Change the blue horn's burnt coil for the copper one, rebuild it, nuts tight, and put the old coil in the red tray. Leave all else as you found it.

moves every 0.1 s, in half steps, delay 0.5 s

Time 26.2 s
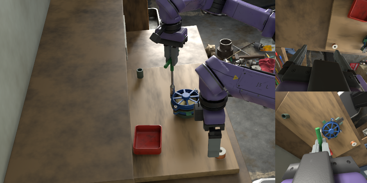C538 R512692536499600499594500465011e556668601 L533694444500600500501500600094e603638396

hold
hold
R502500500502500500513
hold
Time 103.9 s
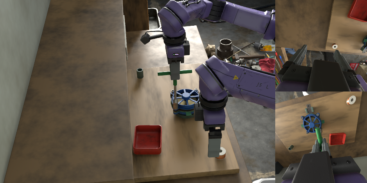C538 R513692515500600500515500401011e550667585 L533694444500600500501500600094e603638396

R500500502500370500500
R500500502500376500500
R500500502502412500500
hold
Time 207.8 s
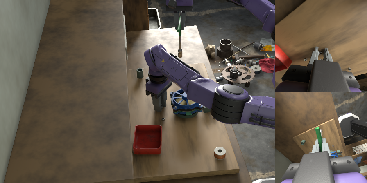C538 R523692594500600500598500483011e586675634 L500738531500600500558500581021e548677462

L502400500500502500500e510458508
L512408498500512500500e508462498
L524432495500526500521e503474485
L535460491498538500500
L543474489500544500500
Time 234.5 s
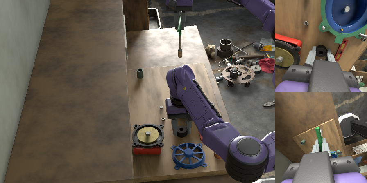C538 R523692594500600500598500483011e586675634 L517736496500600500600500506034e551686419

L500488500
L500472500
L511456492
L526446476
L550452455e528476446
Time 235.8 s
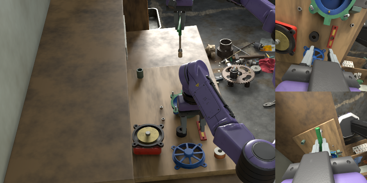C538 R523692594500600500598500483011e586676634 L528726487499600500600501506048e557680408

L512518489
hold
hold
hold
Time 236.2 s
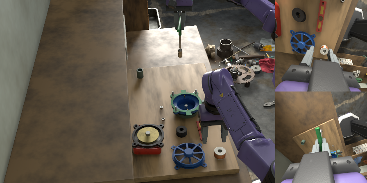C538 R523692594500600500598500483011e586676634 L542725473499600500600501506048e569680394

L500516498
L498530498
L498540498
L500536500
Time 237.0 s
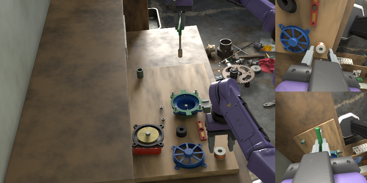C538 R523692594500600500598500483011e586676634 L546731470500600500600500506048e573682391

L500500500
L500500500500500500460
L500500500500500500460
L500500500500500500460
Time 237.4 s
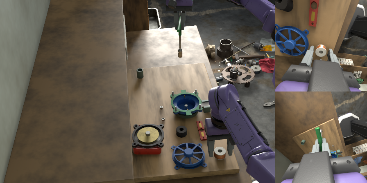C538 R523692594500600500598500483011e586676634 L545735470500600500600500506048e573684391

L500500500500500500490
L500496500500500500490
L498480502500500500490
L496462511
L487450535e467476531
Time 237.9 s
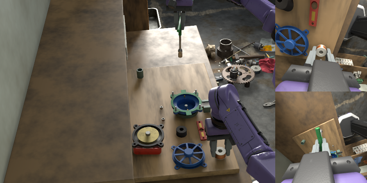C538 R523692594500600500598500483011e586676634 L545735470500600500600500506034e573684391

L476450562e444472558
L465452589e428470580
L458452604e425464596
L457452613e431462605
L458454616e440464610
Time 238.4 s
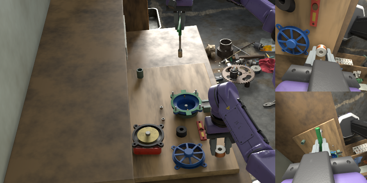C538 R523692594500600500598500483011e586676634 L545732471500600500600500506033e572683391

L456462617e449470614
L454472619e456480619
L453484622e463492622
L454498619e471500620
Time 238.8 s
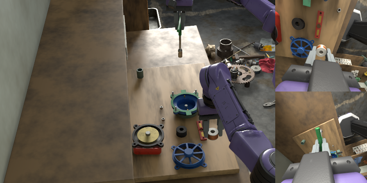C538 R523692594500600500598500483011e586675634 L540724484501600499600499506033e561677403

L460522606e478516606
L468548584e484532585
L480562551e489540549
L490562522e493538518
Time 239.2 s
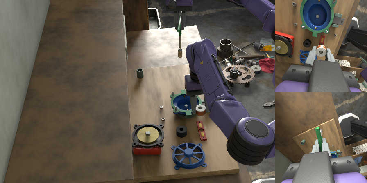C538 R523692594500600500598500483011e586676634 L532716504501600499600499506033e551671423

L497542505e496526501
L500522498e498514498
Le499508496
hold
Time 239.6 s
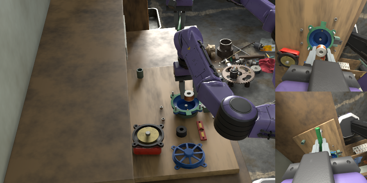C538 R523692594500600500598500483011e586675634 L525719523501600499600499506033e547673443

hold
L502502498
L502506498
L502508500
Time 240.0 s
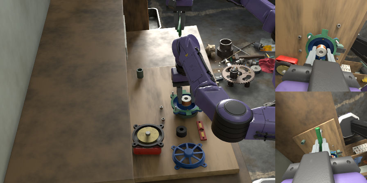C538 R523692594500600500598500483011e586676634 L524727526500600500600500506033e546678446

L500508500
L500508500
L500508500
hold
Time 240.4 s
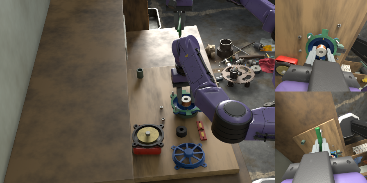C538 R523692594500600500598500483011e586676634 L524727526500600500600500506033e546678445

hold
hold
L502508500
L502514500
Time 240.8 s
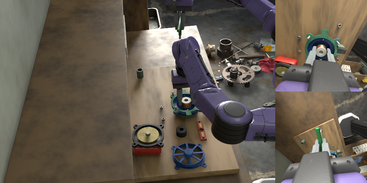C538 R523692594500600500598500483011e586676634 L524729526500600500600500506033e546679445

L500520498
L500520498
L500518498
L500514500
hold
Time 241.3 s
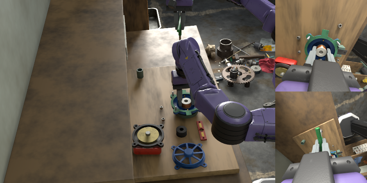C538 R523692594500600500598500483011e586676634 L524729526500600500600500506033e546680445

L500502500
hold
hold
L500502500500500502510
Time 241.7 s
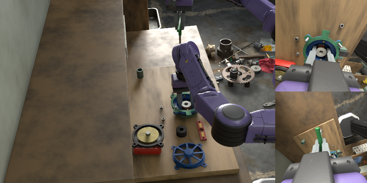C538 R523692594500600500598500483011e586676634 L524733526500600500600500506033e546681445

L500502500500500502504
hold
hold
L502488500
L502470500e500490502
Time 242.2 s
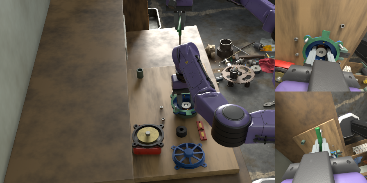C538 R523692594500600500598500483011e586676634 L524734526500600500600500506033e546682445

L502444498
L503420493
L511422471
L524446436e512466436
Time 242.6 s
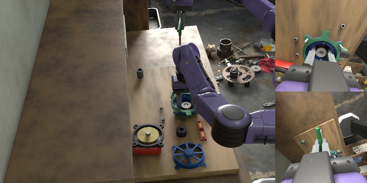C538 R523692594500600500598500483011e586676634 L523734526499600500600501506037e546682445

L536476405500500498494e515488403
L543494387e522500387
L542512392e526510393
L537536407e526526405
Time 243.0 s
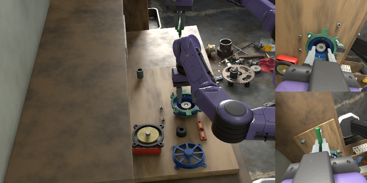C538 R523692594500600500598500483011e586675634 L524727526499600500600501506037e546678445

L528554433e519536433
L517562460e511540461
L508550480
L503528493
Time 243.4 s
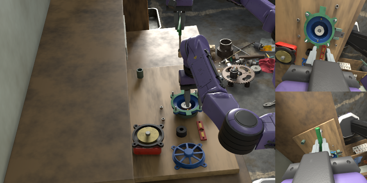C538 R523692594500600500598500483011e586676634 L530719510499600501600501506031e549673431

hold
hold
hold
hold
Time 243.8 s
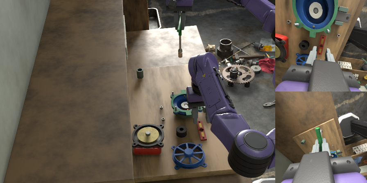C538 R523692594500600500598500483011e586676634 L534728499500600500600500506031e553678417

L500510500
L500518500
L500526500
L500526500
L500528500
L502526500
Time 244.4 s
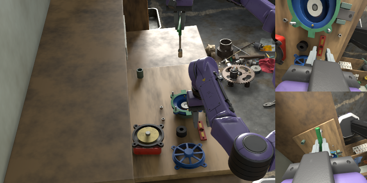C538 R523692594500600500598500483011e586676634 L534730498500600500600500506031e553681417

L502518500
hold
hold
hold
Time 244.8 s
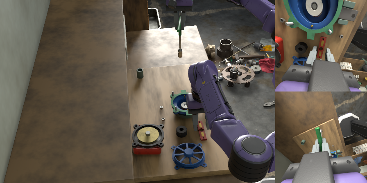C538 R523692594500600500598500483011e586676634 L534734499500600500600500506031e552682417

L500500500500500500468
hold
hold
hold
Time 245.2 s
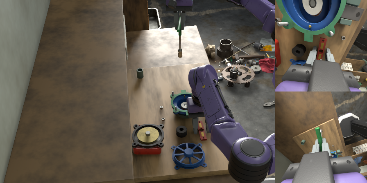C538 R523692594500600500598500483011e586676634 L534738499500600500600500506031e552684417

L500496500
L500482500
L500464500e500482502
L500448500e502472500
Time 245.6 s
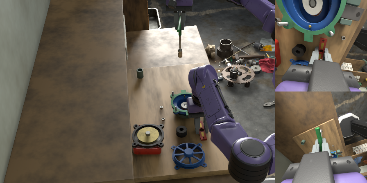C538 R523692594500600500598500483011e586676634 L534738499500600500600500506019e552684417

L500438500e502468502
L500430500498500500500e502454510
L498428509496500501500e500450518
L485440538492500500500e488450551
L473460571492500500500e477462588
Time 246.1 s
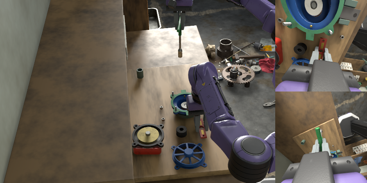C538 R523692594500600500598500483011e586676634 L534734499500600500600500506019e552683417

L464480597489500498500e470476618
L460494606490500500500e476486627
L461508602490500500500e483498628
L465522591492500502500
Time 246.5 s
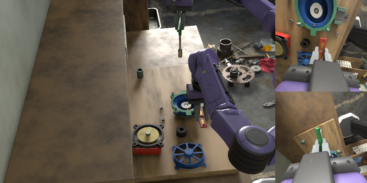C538 R523692594500600500598500483011e586676634 L534722499500600499600500506019e553676418

L476536562
L486544533498500502500
L494534511
L498518500
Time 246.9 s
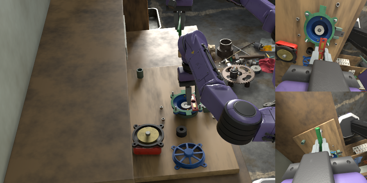C538 R523692594500600500598500483011e586676634 L528718515501600492600499506019e549670436

hold
hold
hold
L500504500
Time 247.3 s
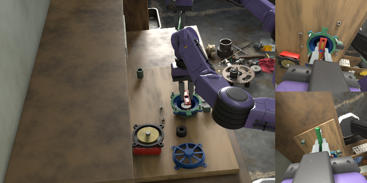C538 R523692594500600500598500483011e586676634 L524724526501599488600500506019e547672451

L500508500
L500510500500502500500
L502510502
L502508502
L500508502
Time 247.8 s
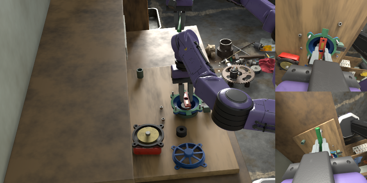C538 R523692594500600500598500483011e586676634 L524726526501599489600500506019e547673451

L500506500
L500506500
hold
L500502500
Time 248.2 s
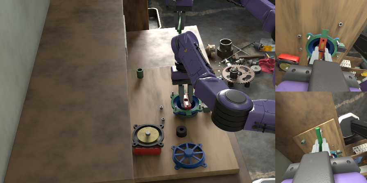C538 R523692594500600500598500483011e586676634 L524727526501599489600500505019e547674452

hold
hold
L500502500502500500500
Le497514496
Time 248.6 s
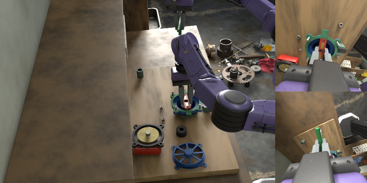C538 R523692594500600500598500483011e586676634 L524728526500599489600500505019e547675452

L500502500504500499500
L502502500506500501500
hold
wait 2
L500500500
